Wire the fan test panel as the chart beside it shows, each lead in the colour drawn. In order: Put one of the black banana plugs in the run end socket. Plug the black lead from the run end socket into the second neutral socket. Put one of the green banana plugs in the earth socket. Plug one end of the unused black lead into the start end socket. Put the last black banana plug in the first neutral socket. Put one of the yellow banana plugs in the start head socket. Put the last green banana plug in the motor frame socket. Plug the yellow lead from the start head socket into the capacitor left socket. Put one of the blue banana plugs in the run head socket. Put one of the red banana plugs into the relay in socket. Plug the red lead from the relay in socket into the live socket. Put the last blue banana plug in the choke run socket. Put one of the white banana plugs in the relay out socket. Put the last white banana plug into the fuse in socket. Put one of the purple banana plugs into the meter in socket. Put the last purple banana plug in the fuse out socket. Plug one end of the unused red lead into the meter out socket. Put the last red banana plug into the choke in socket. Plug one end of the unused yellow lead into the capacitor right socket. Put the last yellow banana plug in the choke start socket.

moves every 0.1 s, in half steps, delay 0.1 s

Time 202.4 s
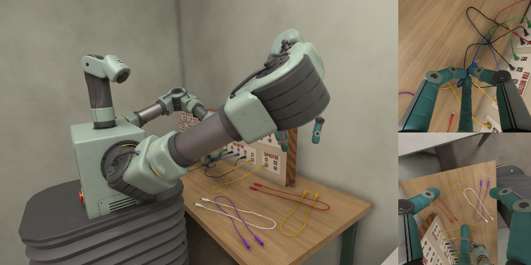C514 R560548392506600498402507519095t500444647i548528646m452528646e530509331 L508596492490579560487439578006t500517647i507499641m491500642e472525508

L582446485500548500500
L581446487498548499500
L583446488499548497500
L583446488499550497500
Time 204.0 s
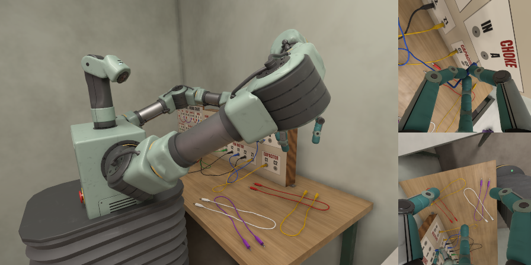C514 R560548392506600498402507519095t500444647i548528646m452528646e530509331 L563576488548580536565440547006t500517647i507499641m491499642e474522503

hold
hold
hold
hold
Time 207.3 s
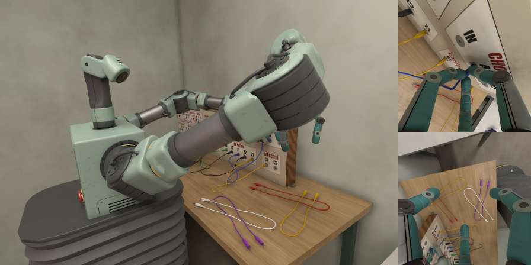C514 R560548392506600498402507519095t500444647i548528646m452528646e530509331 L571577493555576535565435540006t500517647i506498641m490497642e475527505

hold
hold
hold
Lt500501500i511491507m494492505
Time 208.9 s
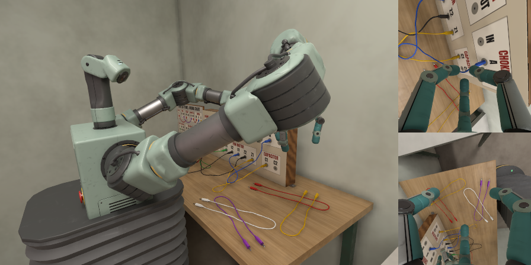C514 R560548392506600498402507519095t500444647i548528646m452528646e529509331 L557571485539576553545435561020t500518647i516491647m485491647e476516494

L426524454499448502500
L429528453499450502500
L429532453500450500500
L430536456500450500500
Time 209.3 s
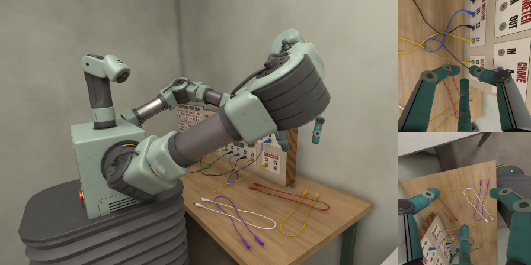C514 R560548392506600498402507519095t500444647i548528646m452528646e530509331 L545575478521576561526435572020t500518647i516491647m485491647e479514486

L432540457498448499500
L433542460498448499500
L435546459498450499500
L436546461499450502500
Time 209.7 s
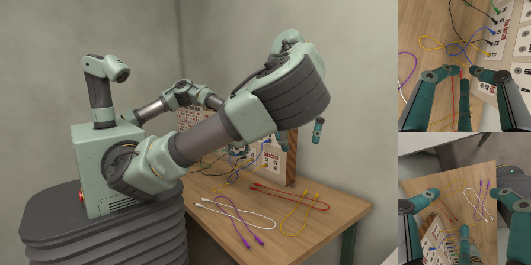C514 R560548392506600498402507519095t500444647i548528646m452528646e530509331 L533581471504576564504435576020t500518647i516491647m485491647e482517480

L436550461499450502500
L440552463500448500500
L442554464500448500500
L442556464498448499500e521564499
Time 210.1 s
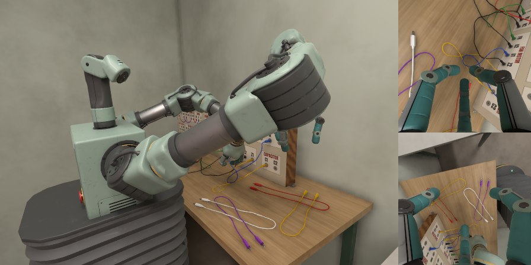C514 R560548392506600498402507519095t500444647i548528646m452528646e530509331 L523590464485577563482436574020t500518647i516491647m485491647e485523476

L443558467498450499500e519570507
L445560467498450499500
L446562470498450499500
L451566473500450500500
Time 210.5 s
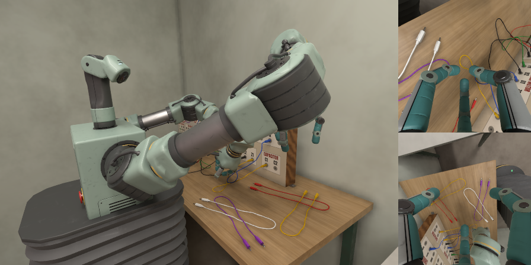C514 R560548392506600498402507519095t500444647i548528646m452528646e530509331 L514600458468577555461436566020t500518647i516491647m485491647e488533477

L458570476500450500500
L472568485500450500500
L485564495498450499500
L493552501498454499500
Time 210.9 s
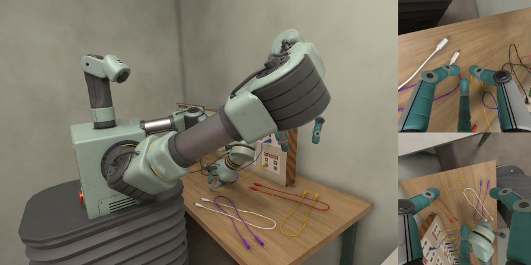C514 R560548392506600498402507519095t500444647i548528646m452528646e530509331 L506611454454577544444436553020t500518647i516491647m485491647e490546480

L496538503498460499500
L496522503500474500500
hold
hold
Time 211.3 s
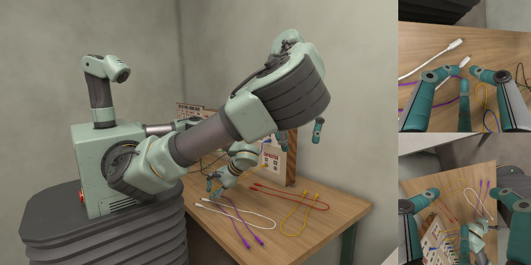C514 R560548392506600498402507519095t500444647i548528646m452528646e530509331 L506619453445577532433437538020t500518647i516491647m485491647e489555483

hold
hold
L481510507499500497500
L469522514
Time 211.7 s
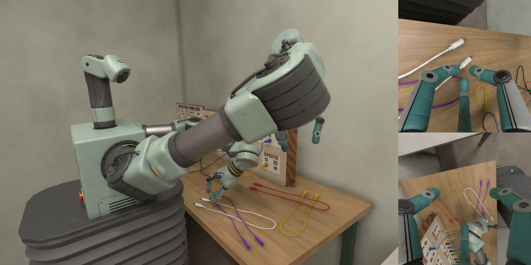C514 R560548392506600498402507519095t500444647i548528646m452528646e530509331 L506619453444577531432436537020t500518647i516491647m485491647e489556483

L469530514
L480532510
L491534505
L496532500
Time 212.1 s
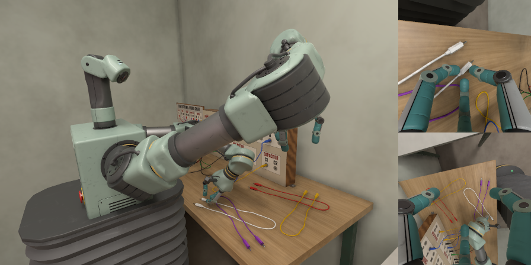C514 R560548392506600498402507519095t500444647i548528646m452528646e530509331 L502624455445578530432437537020t500518647i516491647m485491647e488560487

L496524500
hold
Li501495502
hold
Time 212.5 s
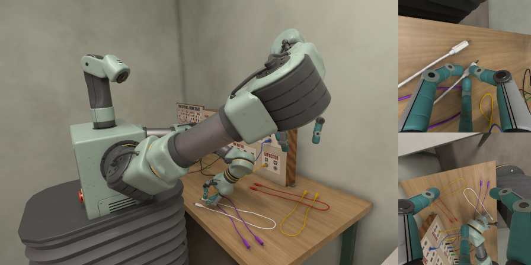C514 R560548391506600499402507519095t500444647i548528646m452528646e530509331 L502627455445578530431437537015t500518647i513497644m486497645e488562487

Li503492503m498493503
Li504491504m498492504
Li481506488m518506490
Lm519506488
Li484506490m515505490
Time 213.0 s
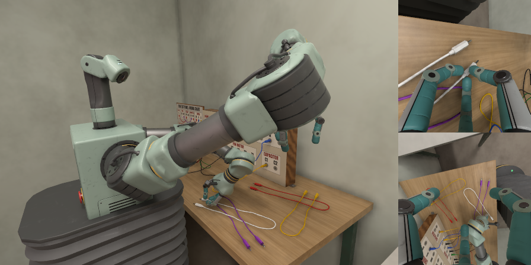C514 R560548392506600498402507519095t500444647i548528646m452528646e530509331 L502627455445578530432437537011t500518647i511498643m489498644e488563487

L497500501t500498500i489502494m511501494
Lm510500495
hold
hold
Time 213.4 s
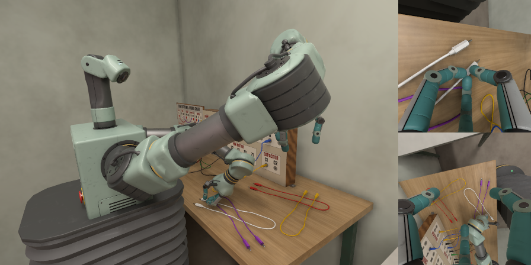C514 R560548392506600498402507519095t500444647i548528646m452528646e530509331 L502628455445578530432437537007t500518647i508500641m491500641e488563487

hold
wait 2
L494494504
L492486507498502499500
L486480520498510499500
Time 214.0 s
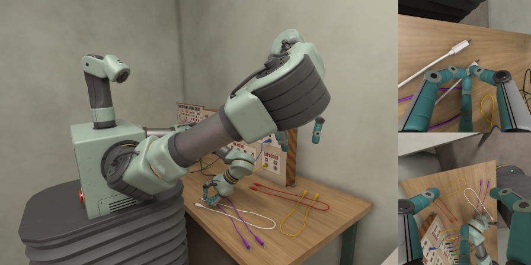C514 R560548392506600498402507519095t500444647i548528646m452528646e530509331 L502628455445578531432437537007t500518647i508499641m491500642e488563487

L479476535498520499500i487503493m512502494
L472474551499534497500
L465472565501542498500
L457468577500546500500
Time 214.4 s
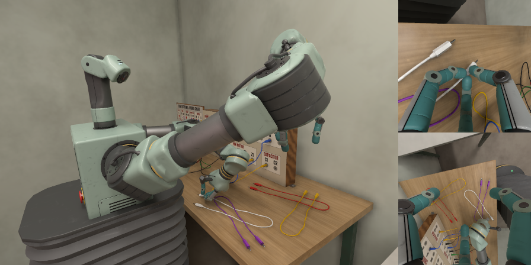C514 R560548392506600498402507519095t500444647i548528646m452528646e530509331 L499624461450578536436438546006t500517647i507499641m491500642e486559492

L453468586500546500500m512501493
L451466590500546500500e459452573
L452464592500548500500e454454574
L458460593500548500500e450444569
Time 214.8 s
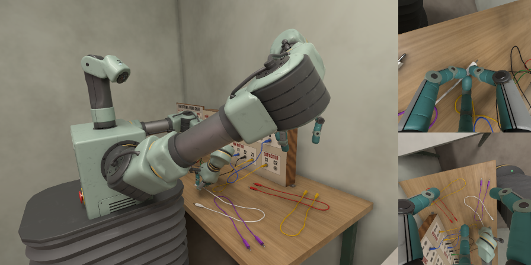C514 R560548392506600498402507519095t500444647i548528646m452528646e529509331 L492619476462579548450438561006t500517647i507499641m491500642e481551503

L465454594500548500500
L475448592500546500500
L484442590500546500500
L498434585500548500500
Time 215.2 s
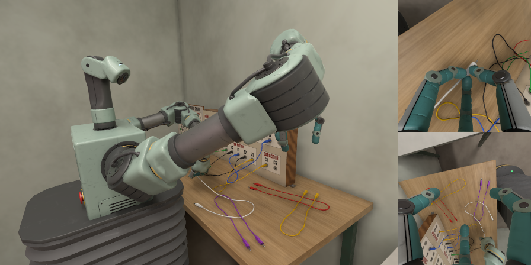C514 R560548392506600498402507519095t500444647i548528646m452528646e529510331 L488612491476579557469439572006t500517647i507499641m491500642e472541514

L508430581500548500500
L520426576500548500500
L527422570500548500500
L534420564500548500500
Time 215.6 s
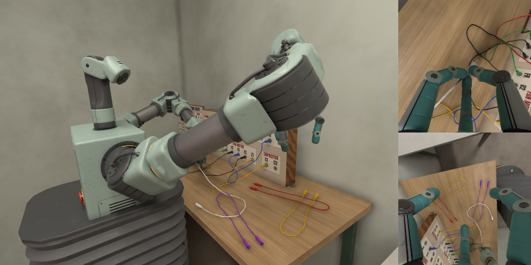C514 R560548392506600498402507519095t500444647i548528646m452528646e529510331 L490601505492579561489439578006t500517647i507499641m491500642e461528522

L540420561500548500500
L544422561500548500500
L545424563501546498500
L549426565501546498500
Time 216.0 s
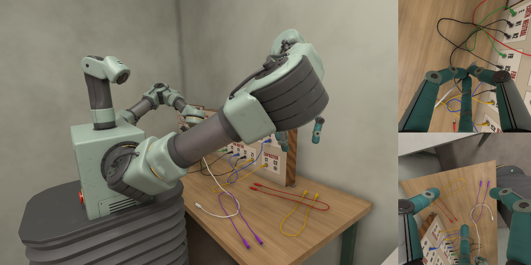C514 R560548392506600498402507519095t500444647i548528646m452528646e529510331 L498589515509579560511439579006t500517647i507499641m491500642e449518527

L551430566501548498500
L554434568500548500500
L558440569500548500500
L562448571501548498500
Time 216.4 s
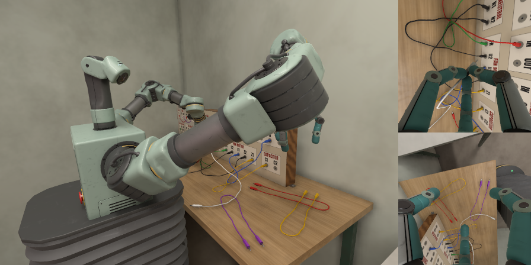C514 R560548392506600498402507519095t500444647i548528646m452528646e529510331 L507578525524580555532439573006t500517647i507499641m491500642e438514532

L566460571501548498500
L571478571501548498500
L572496567500548500500
L566512557500548500500
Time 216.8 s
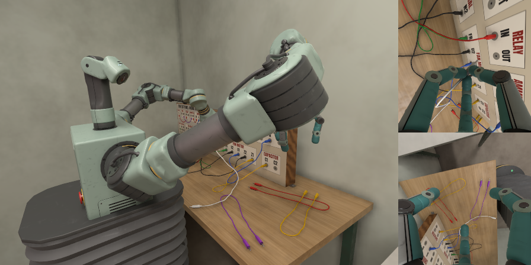C514 R560548392506600498402507519095t500444647i548528646m452528646e529510331 L519572537538580547550440562006t500517647i507499641m491500642e432517536

L554524545501548498500
L540526532501544498500
L527522522501538498500
L516512514
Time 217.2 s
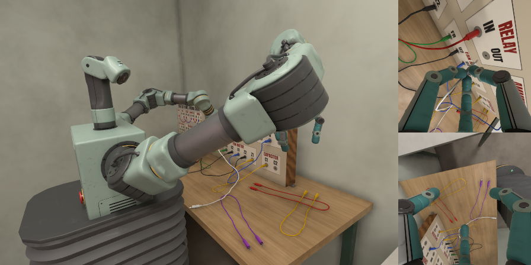C514 R560548392506600498402507519095t500444647i548528646m452528646e529510331 L529576544549580535565440547006t500517647i507499641m491500642e431525539

L506504505501512498500
hold
hold
hold
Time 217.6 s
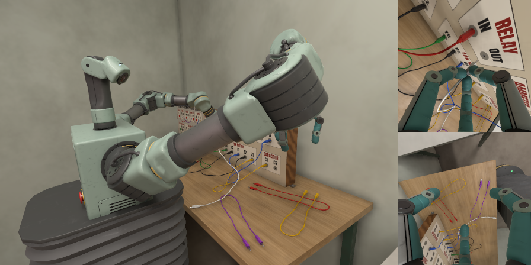C514 R560548392506600498402507519095t500444647i548528646m452528646e529510331 L531577545552579531568439542006t500517647i507499641m491500642e430528540

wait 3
L499498497
hold
hold
L504502502509502486500
L508506506516502476500
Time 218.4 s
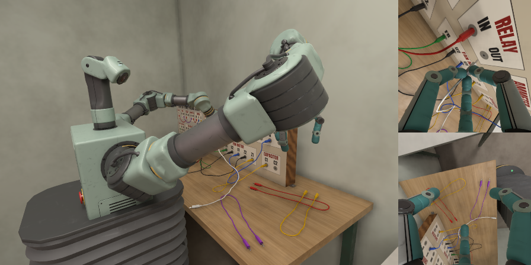C514 R560548392506600498402507519095t500444647i548528646m452528646e529510331 L531577544552579532567439541006t500517647i507499641m491500642e431528540

L510506507516502476500
L510502507
L511500505e509504500
L513498506e512500497
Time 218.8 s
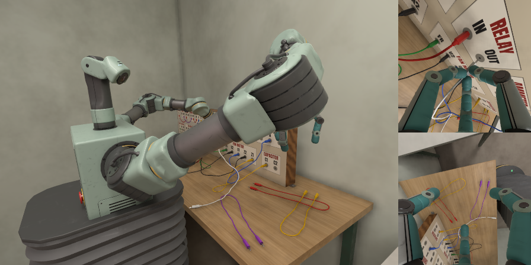C514 R560548392506600498402507519095t500444647i548528646m452528646e529510331 L533578546561571536561429536006t500517647i507499641m491500642e429531542

L514496507e515500496
L514496509e516500494
L515494509
L516494512
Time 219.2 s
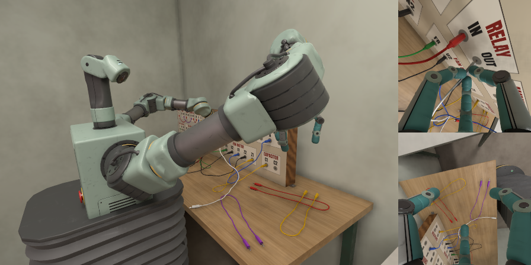C514 R560548392507600498402507519095t500444647i548528646m452528646e530509331 L535578547561570536560429536006t500517647i507499642m491499642e430531542

L518494513
L518494513
L518494513i488506492
L520494514m513506492
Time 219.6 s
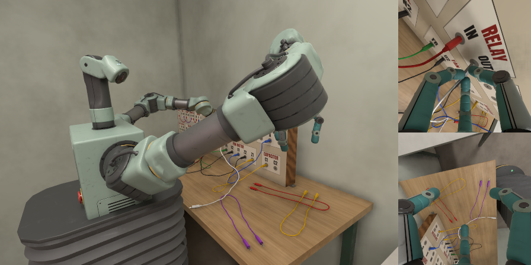C514 R559547392507600498402507519095t500444647i548528646m452528646e530510331 L537577548561571536561429536007t500516647i506495642m490496642e432531541

Li488507492m513505493
hold
Li487507492
hold
hold
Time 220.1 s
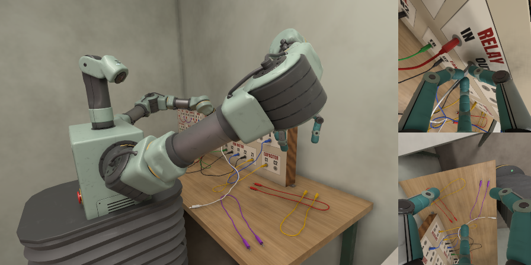C514 R559547392507600498402507519095t500444647i548528646m452528646e530510331 L538577549561571536561429536008t500516647i507494642m491495642e433531540

L500500500
L492502494
L490502493
hold
Lm512502494
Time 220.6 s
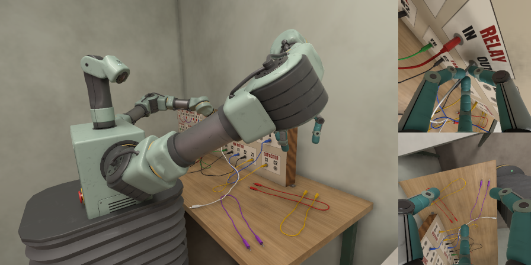C514 R560548392506600498402507519095t500444647i548528646m452528646e530510331 L537578548561570536560429536006t500516647i508498642m491498641e432531541

Li487503493
hold
L497496496
Lt500501500i509492506m492491506
Li510490506m491490507
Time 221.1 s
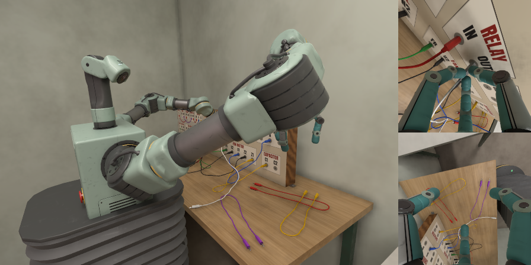C514 R560548392506600498402507519095t500444647i548528646m452528646e530510331 L537578548561570537560429536006t500516647i508498642m492499642e432531541

L495496496i511489506m490489507
L495496497i505495502m496497502
L491492496500506500500i500501500m500501499
L483486494500516500500i497503499m502503498
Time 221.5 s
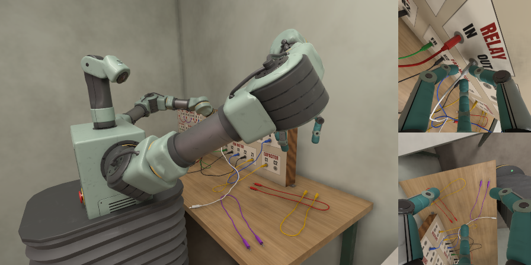C514 R560548392506600498402507519095t500444647i548528646m452528646e529510331 L537577547561570537560429536024t500517647i518488648m483489649e432531541

L476478491497530501500
L467472487497540501500
L461468479497546501500i499501499
L456470471499548502500
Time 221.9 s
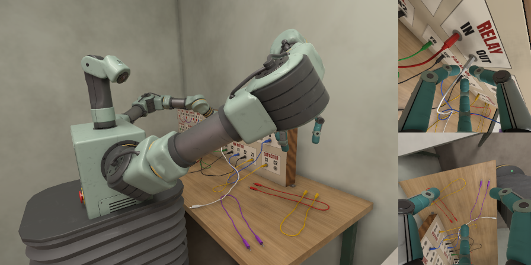C514 R560548392506600498402507519095t500444647i548528646m452528646e529510331 L534575546565571528565429528019t500517647i515491647m485491647e426531543

L455476464499550502500
L458484454499550502500
L462494449498550504500
L464502445498552504500
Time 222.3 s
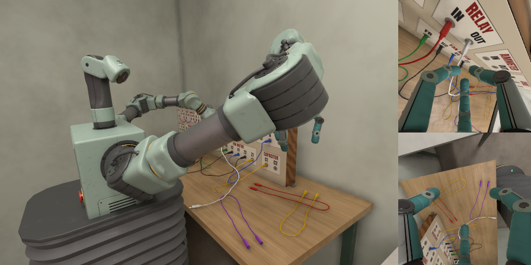C514 R560548392506600498402507519095t500444647i548528646m452528646e529510331 L527571540569572509571430509019t500517647i515492646m485491647e417532545

L467508443501552503500
L469510444501552503500
L472512443501550503500
L472514443501550503500
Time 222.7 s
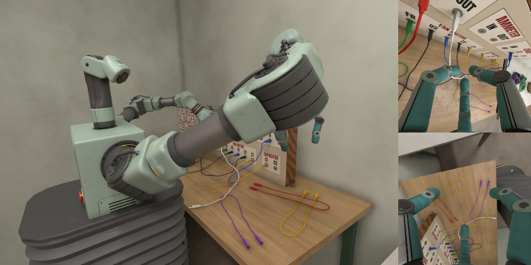C514 R560548392506600498402507519095t500444647i548528646m452528646e530510331 L522572531567573489572432488019t500517647i515492646m485491647e412535547

L474514442501550503500
L476516442501552503500
L476516442501552503500e518510500
L476518442501552503500e521508499
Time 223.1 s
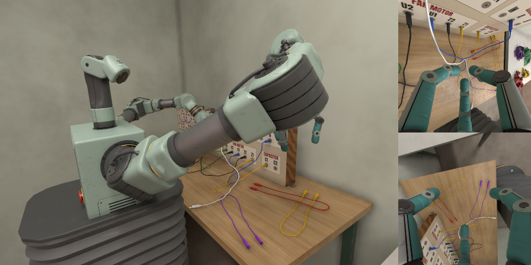C514 R560548392506600498402507519095t500444647i548528646m452528646e530510331 L518575521560574471567433468019t500517647i515492646m485491647e412538547

L477518441501550503500
L479520441501550503500
L482518441501550503500
L482520441502550501500
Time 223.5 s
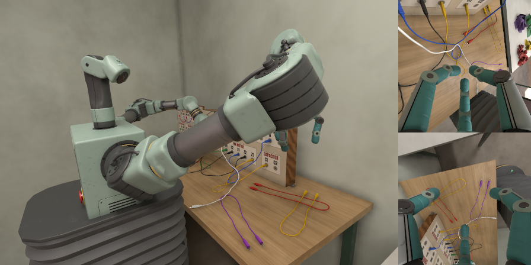C514 R560548392506600498402507519095t500444647i548528646m452528646e530510331 L514579511548575456556434450019t500517647i515492646m485491647e415539547

L480520440502550501500
L482520441502550501500
L481520442502550501500
L482522441502550501500
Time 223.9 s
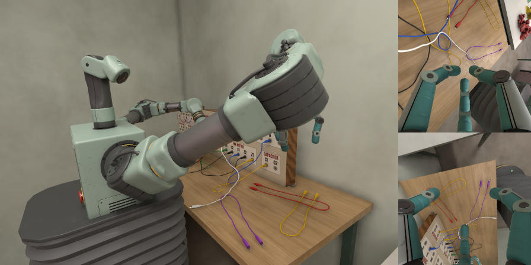C514 R560548392506600498402507519095t500444647i548528646m452528646e529510331 L510582501534576445540436435019t500517647i515492646m485491647e421541546

L483522441504550502500
L484524440504552502500
L484524440504552502500
L484524440502550501500
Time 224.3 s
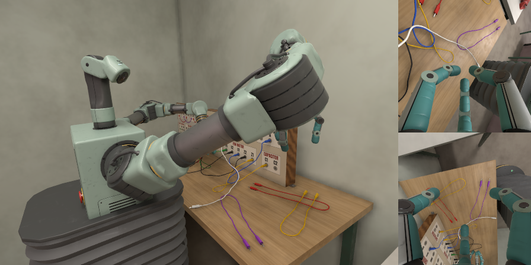C514 R560548392506600498402507519095t500444647i548528646m452528646e529510331 L507586491516578439520437425019t500517647i515492646m485491647e429542544

L486524440503550499500
L484524440503550499500
L484524440503550499500e565498469
L484524440503550499500
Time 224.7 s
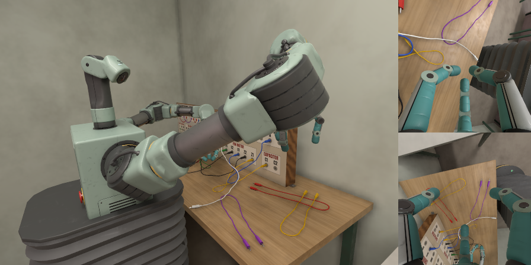C514 R560548392506600498402507519095t500444647i548528646m452528646e529510331 L505591482498579438498438421019t500517647i515492646m485491647e439543540

L484524440503550499500
L484524440503550499500
L484526440503550499500
L485526438503550499500
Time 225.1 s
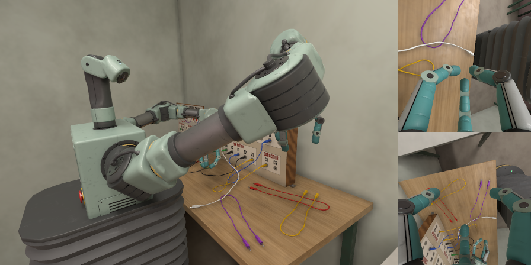C514 R560548392506600498402507519095t500444647i548528646m452528646e529509331 L502595472481580443475439424019t500517647i515492646m485491647e449542535

L484526440504550497500
L484526440504550497500
L484528440502550496500
L483530441501550498500
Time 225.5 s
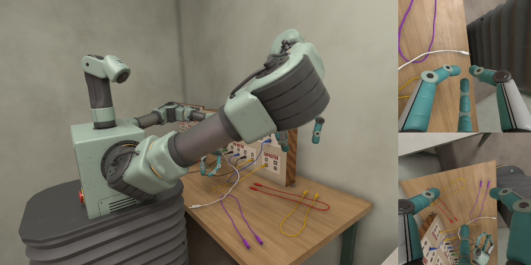C514 R560548392506600498402507519095t500444647i548528646m452528646e529509331 L500600462467581452454441433019t500517647i515492646m485491647e460543527

L484532444501550498500
L485534447502550496500
L487542452502550496500
L488548459502550496500
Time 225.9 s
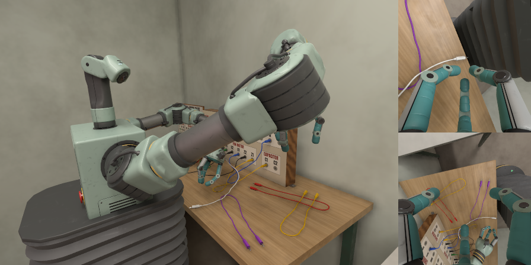C514 R560548392506600498402507519095t500444647i548528646m452528646e529509331 L497606453455582464436442449019t500517647i515492646m485491647e470544518

L489550471502550496500
L493548481502548496500
L495542491502546496500
L497534496502542496500
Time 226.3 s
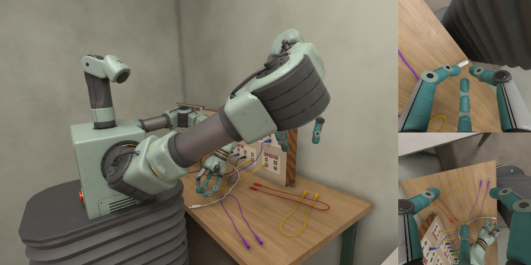C514 R560548392506600498402507519095t500444647i548528646m452528646e529509331 L496614448448583478424444468019t500517647i515492646m485491647e477546508

L496522498501532498500
L497510501501520498500
L497502501
hold
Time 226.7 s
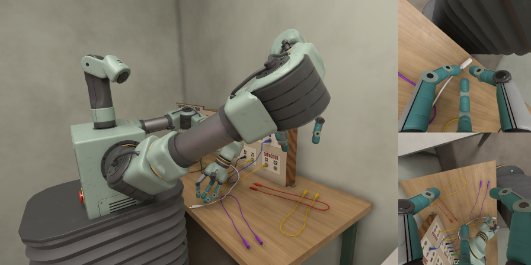C514 R560548392506600498402507519095t500444647i548528646m452528646e529509331 L496619447446583489418445484019t500517647i515492646m485491647e481546502

hold
hold
L483510499500498500500
L471524495500496500500
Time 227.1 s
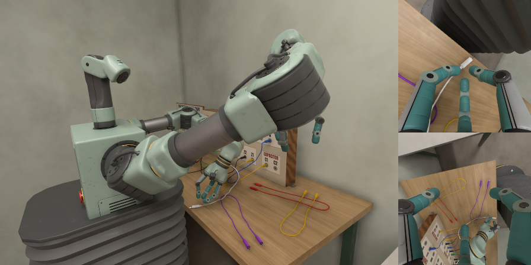C514 R560548392506600498402507519095t500444647i548528646m452528646e529509331 L496619447446584490418445485019t500517647i515492646m485491647e481546502

L470534497
L481536498
L491534500
L496530500
